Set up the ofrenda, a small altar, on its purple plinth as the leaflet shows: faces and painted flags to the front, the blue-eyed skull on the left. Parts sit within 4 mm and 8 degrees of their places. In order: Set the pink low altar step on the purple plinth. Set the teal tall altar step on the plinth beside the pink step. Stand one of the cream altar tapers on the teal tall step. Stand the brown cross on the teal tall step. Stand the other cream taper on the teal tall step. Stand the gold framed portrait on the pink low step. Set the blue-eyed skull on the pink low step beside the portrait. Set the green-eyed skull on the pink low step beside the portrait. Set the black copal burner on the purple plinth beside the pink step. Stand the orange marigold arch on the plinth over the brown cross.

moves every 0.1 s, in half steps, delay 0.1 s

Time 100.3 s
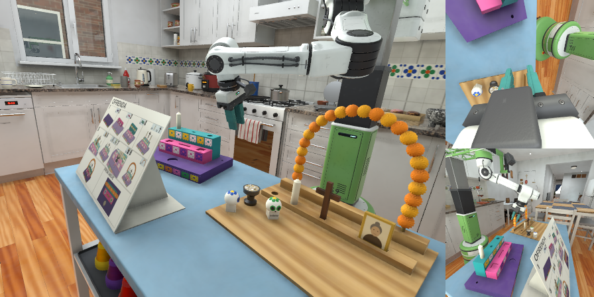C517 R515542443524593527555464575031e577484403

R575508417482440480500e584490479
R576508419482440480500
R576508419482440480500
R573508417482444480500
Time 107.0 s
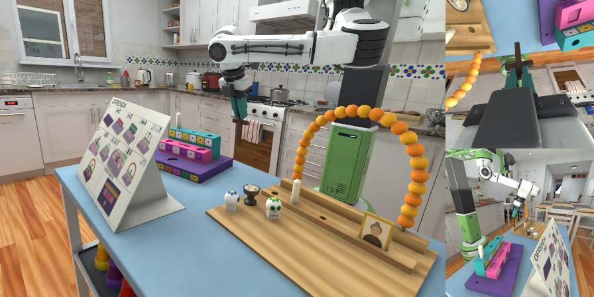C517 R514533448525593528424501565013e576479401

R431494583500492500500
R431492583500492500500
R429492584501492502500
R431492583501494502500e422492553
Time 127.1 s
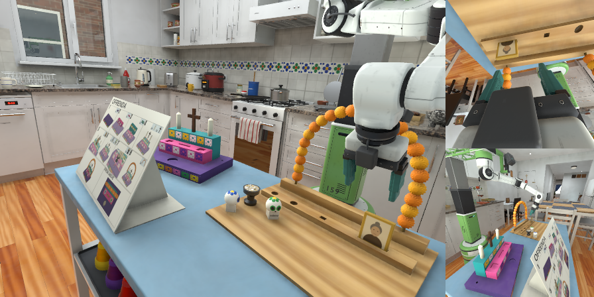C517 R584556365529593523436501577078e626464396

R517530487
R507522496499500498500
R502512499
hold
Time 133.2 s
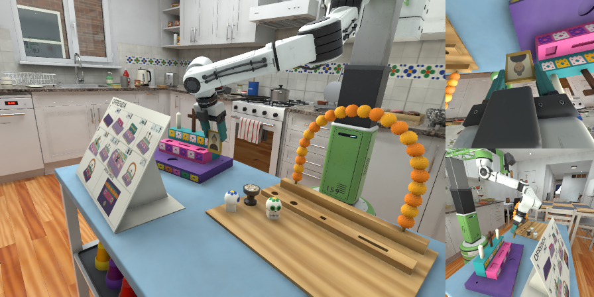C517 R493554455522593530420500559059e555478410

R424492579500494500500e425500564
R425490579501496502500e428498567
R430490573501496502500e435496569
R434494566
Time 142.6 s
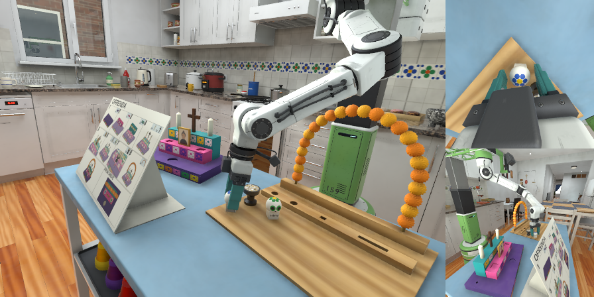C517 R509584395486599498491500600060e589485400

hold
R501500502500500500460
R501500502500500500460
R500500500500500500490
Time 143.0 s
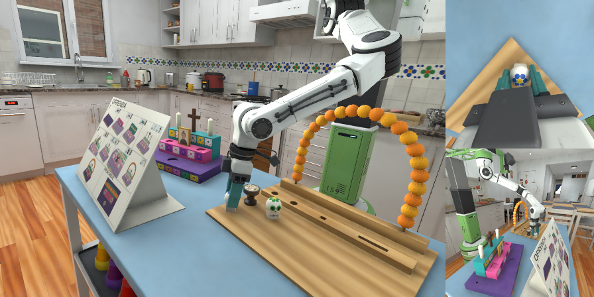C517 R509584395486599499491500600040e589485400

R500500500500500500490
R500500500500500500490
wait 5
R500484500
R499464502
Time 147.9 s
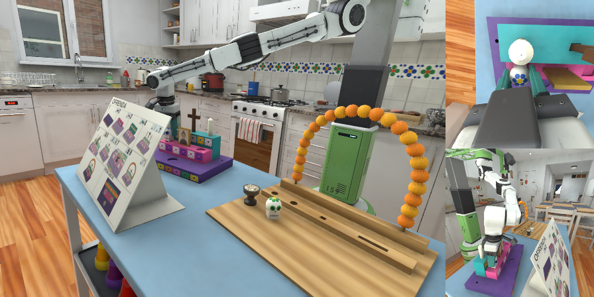C517 R446566495505599513593500464040e517480463

R502510499
R500508500
R500508500
R500506500
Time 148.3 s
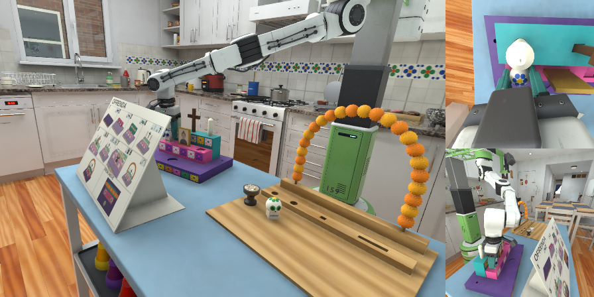C517 R446568495505599513593500464040e517481464

hold
hold
R500500500
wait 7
R500500500500500500513
hold
hold
hold
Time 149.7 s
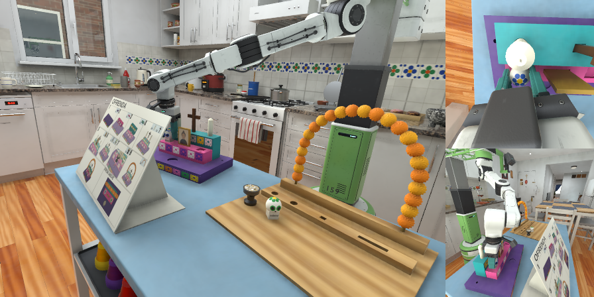C517 R446568495505599513593500464040e517482464

hold
hold
hold
hold
R500484500
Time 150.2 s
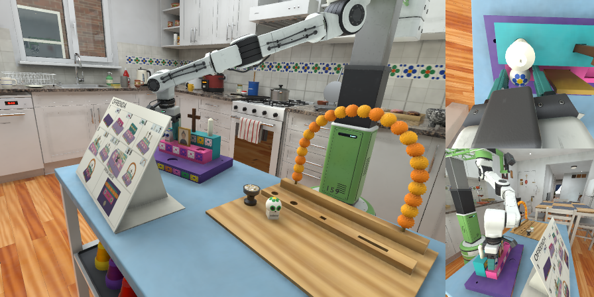C517 R446568495505599513593500464053e517482464

R499466498500500500507
R501442496
R507428494
R520426475
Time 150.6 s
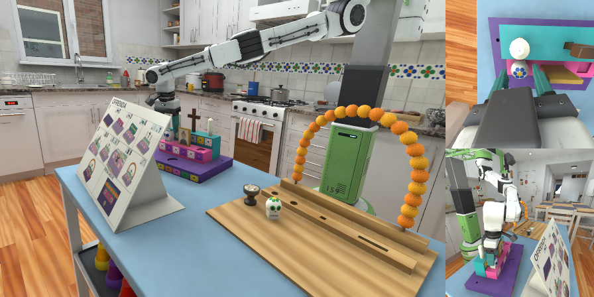C517 R446559494504599513593500464058e517478460

R537438456500498500500e520466413
R553468434499494498500e537476401
R566498422499492498500e551494399
R571514416501492498500e563506402
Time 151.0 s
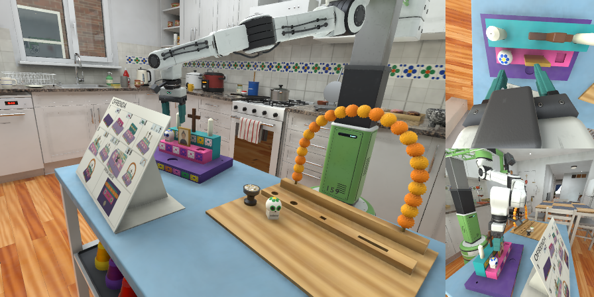C517 R455549484504599512594500467060e522471442

R571516416502492499500e567508409
R571516416500490500500e568510419
R571516416499490498500e575504423
R571516416499488498500e576506431
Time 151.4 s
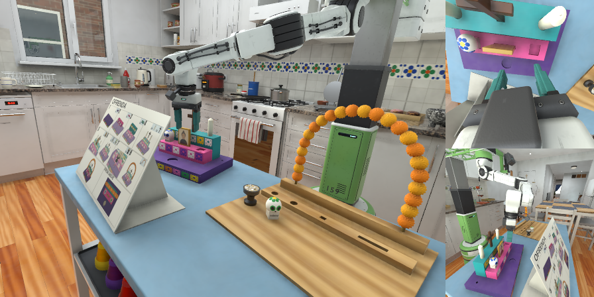C517 R470552466503599513596501473060e537473422

R569516417499488498500e579506437
R569516417501488498500e581504442
R569516417502488499500e582500446
R569516417500486500500
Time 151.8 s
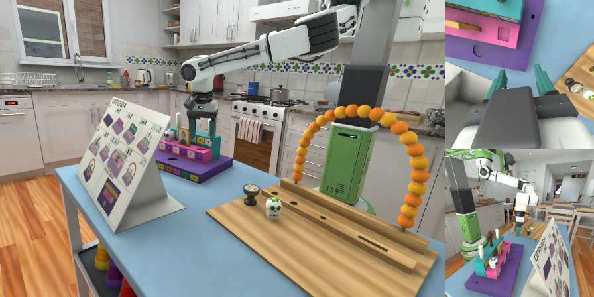C517 R486556448502599513598500482060e554474409

R571514416499486498500
R571514416499488498500
R569516417500488500500e585500470
R567516417500488500500e582498475
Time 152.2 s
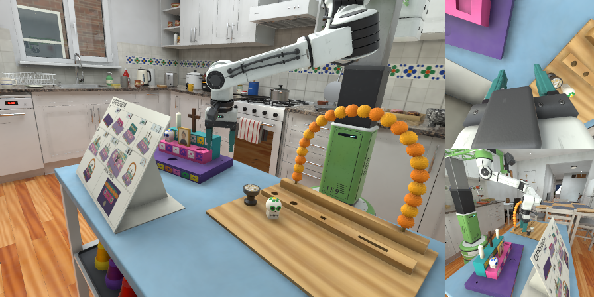C517 R501559430501599513600500492060e573475400

R569514417500488500500e580498480
R569514417500488500500e579500485
R569516417500488500500e576500490
R569516417499490498500e571502493
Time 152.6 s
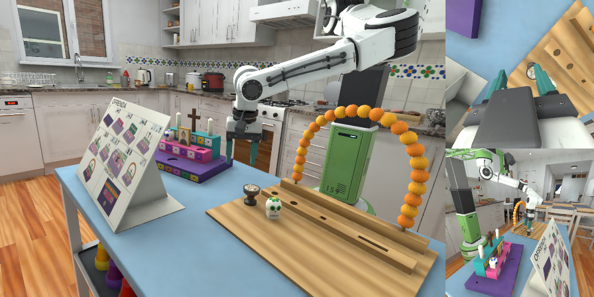C517 R517563413499599514600501501060e591474396

R569514417499492498500e566502497
R566514422500492500500e563502500
R560516430500494500500e549504502
R545524447500496500500e530508503
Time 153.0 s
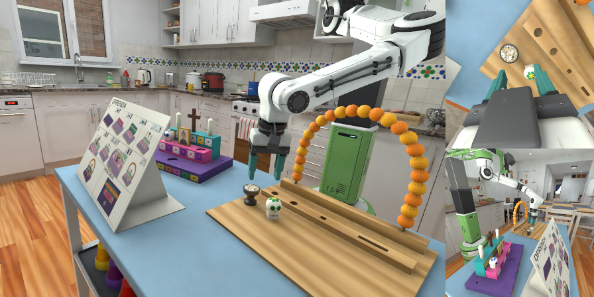C517 R532566396499599514600500507060e606475396

R529532464e516516506
R515530481
R506522492
R502512499
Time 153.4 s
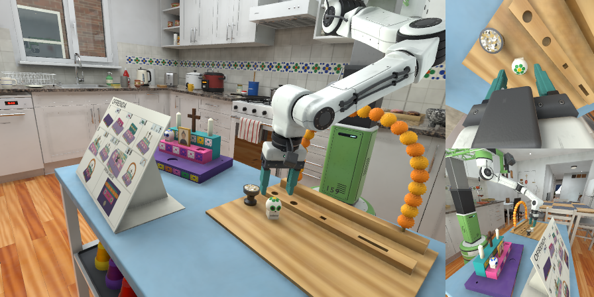C517 R537572389498599514600500509060e611478397

hold
R500500500
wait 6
R498504501
R496508501
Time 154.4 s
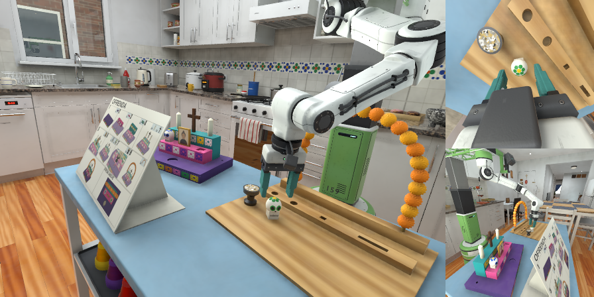C517 R537573389499599514600500509060e610479397

R496510501
R498510501
R498510501
R498510501
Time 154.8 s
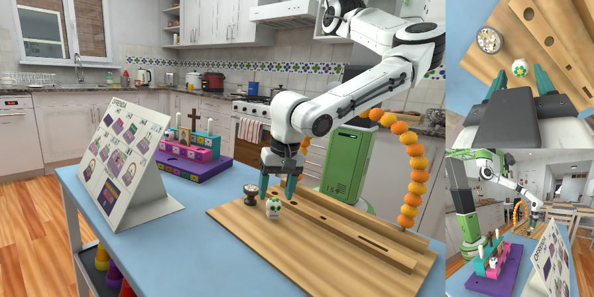C517 R537575389499599514600500509060e609480398

R500510500
R501512502
R501512502
R500510500
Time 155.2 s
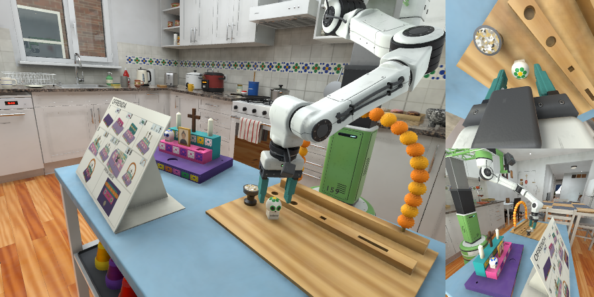C517 R536578389499599514600500509060e609482398

R500510500
R500510500
R500512500
R500512500
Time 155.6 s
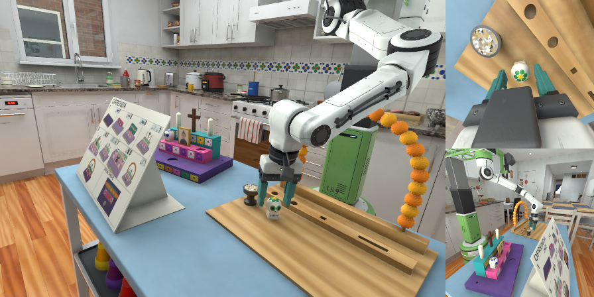C517 R536580389499599514600500508060e608483399

R500510500
R502510499
R502510499
R500508500
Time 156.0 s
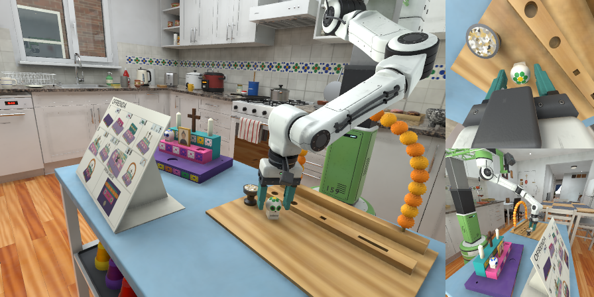C517 R536583389499599514600500509060e607485399

hold
hold
R500498500502500499460
R500498500502500499460
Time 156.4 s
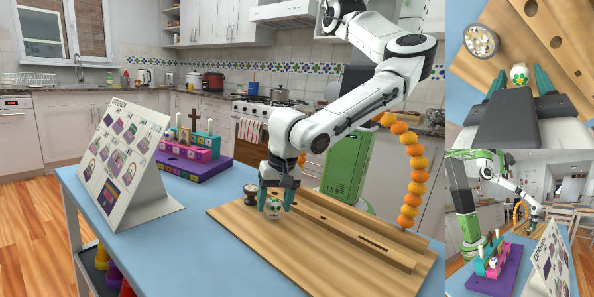C517 R536584389499599514600500509060e607486400

R501500502500500500460
hold
hold
R500498500500500500460
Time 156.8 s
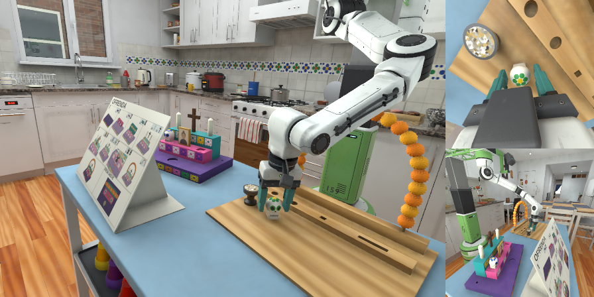C517 R537584389499599514600500509053e607486400

R500498500500500500460
R500500500500500500490
R500500500500500500490
R500498500500500500490
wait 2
R500500500
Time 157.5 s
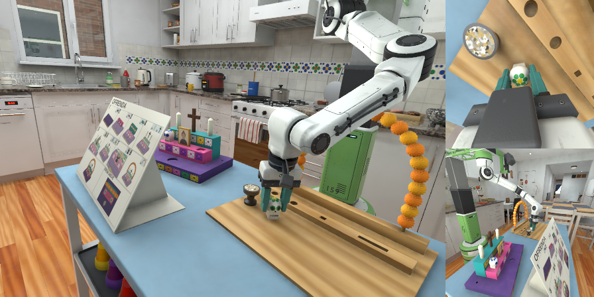C517 R537584389499599514600500509041e607486400

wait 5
R499500502
hold
hold
R500496500
R501482502
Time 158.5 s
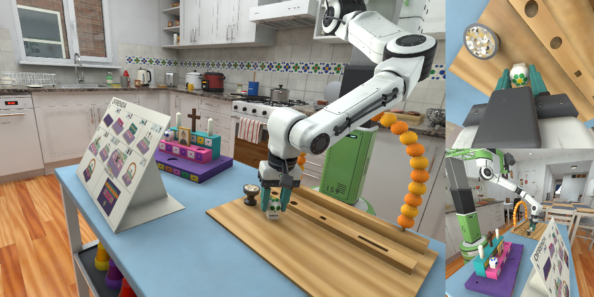C517 R536584389499599514600500509041e607486400

R499464502e505474490
R493444511e504460484
R484428524
R472430546500504500500
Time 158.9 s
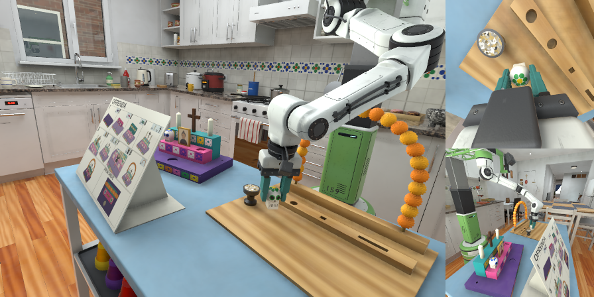C517 R536577390499599514600500509041e608481398

R459442565500510500500
R449464580500516500500e452482493
R443480588500518500500e437490498
R443490594500522500500e430500504
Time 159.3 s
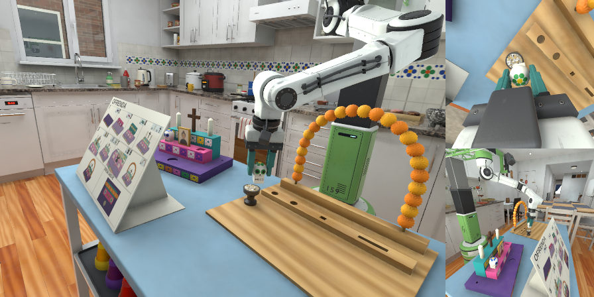C517 R526565405500599513600500500041e604474395

R442490592500524500500e425502508
R442492592500526500500e420502511
R440492593500526500500e415502517
R440490593500526500500e415504523
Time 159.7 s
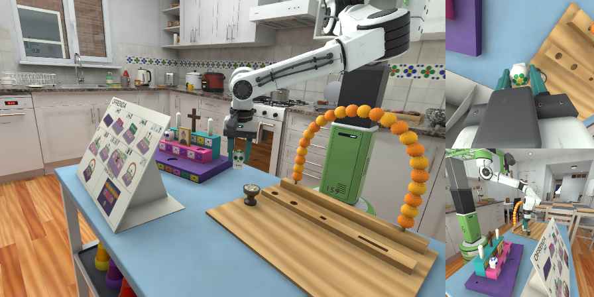C517 R512563425503599513598500482041e587474396

R442490592500528500500e414502528
R442490592500528500500e414506534
R442490592502526499500e415502538
R442490592502524501500
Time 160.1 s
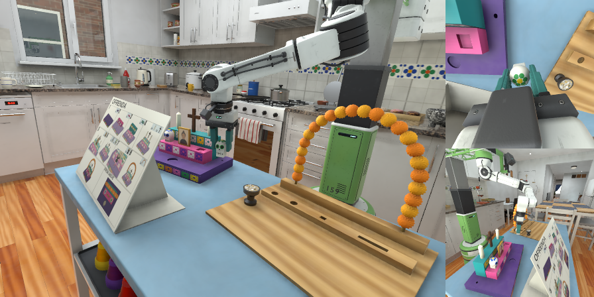C517 R499561445506599512593499462041e568475402

R442490591501522502500
R445492588500518500500
R449494580500514500500e427500555
R463508563500510500500e443504548
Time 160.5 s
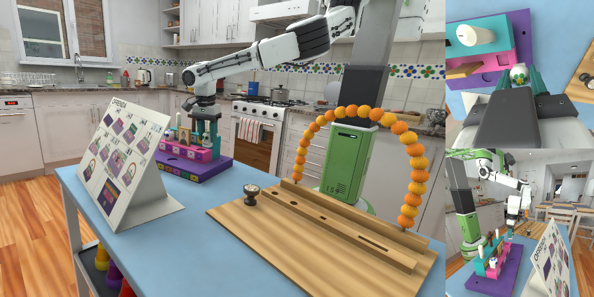C517 R487559463508599512586500449041e550476412

R473520543501506502500
R486526523
R494520508
R500512500
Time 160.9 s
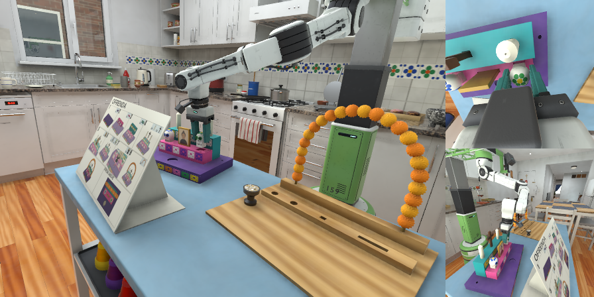C517 R481564471508599512584500445041e542479420

hold
R500500500
hold
hold
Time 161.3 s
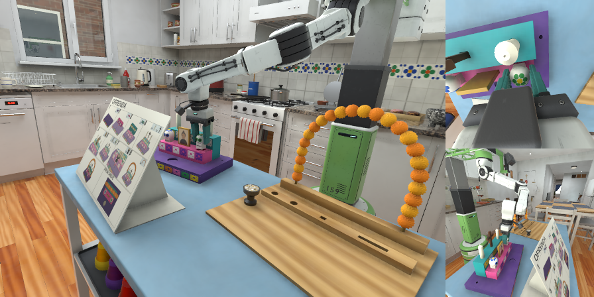C517 R481565472507599512584500445041e542480421

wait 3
R500502500499502498500
R500506500
R501508502
R501508502
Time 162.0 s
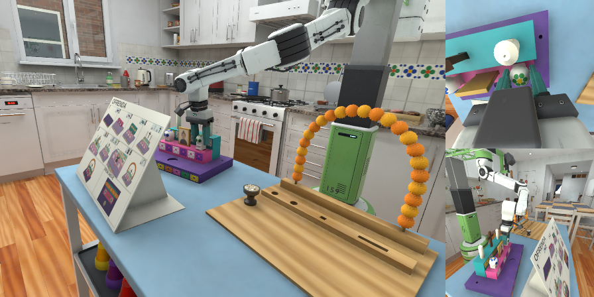C517 R481566471508599512583499445041e541480421

R498508501
R500508500
R500510500
R500506500
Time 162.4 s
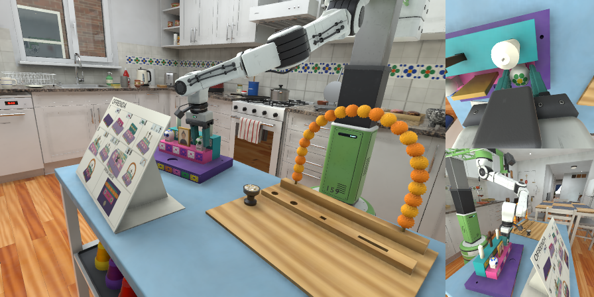C517 R481568472508599512583499445041e541481422

hold
hold
R500502500500500500512
hold
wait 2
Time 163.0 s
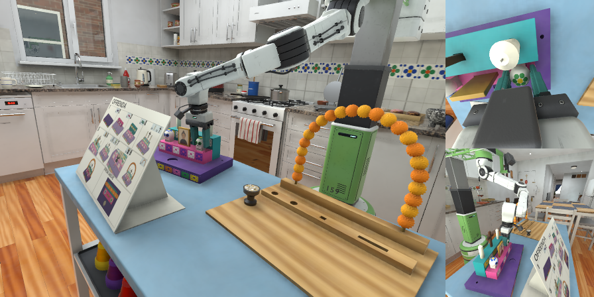C517 R481568471508599512583499445047e541482422

hold
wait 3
R500484500
R500466500500500500515
R499444498e497464484
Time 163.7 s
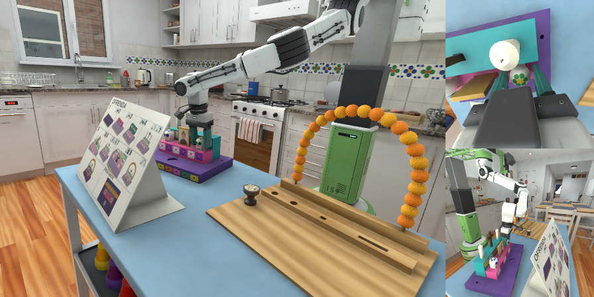C517 R481567472508599512583499445053e541481422

R504434493
R523448466
R540472438498500501500
R549498419496500501500e563486446
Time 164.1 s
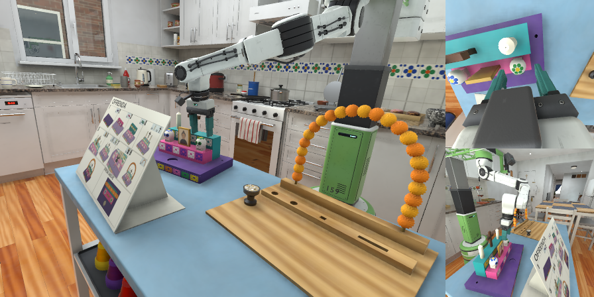C517 R483556469508599511583500445066e544474417

R554514415497500503500e568492448
R555522412495500504500e575494450
R555522411495500504500e573496457
R555520411495500504500
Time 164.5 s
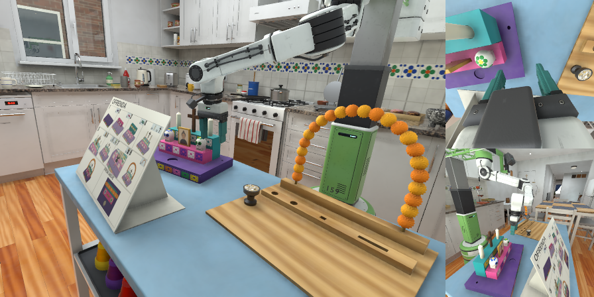C517 R495557451506599508583500445068e559472406

R555522411495500504500
R555522412494500502500
R553520413495498504500e570492475
R555520411495498504500
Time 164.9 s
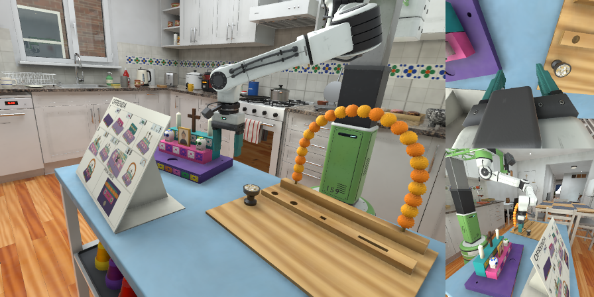C517 R507562432503600505583500445068e575472399

R555520412495500504500
R551520420
R543520429496500501500
R534528446e532504497
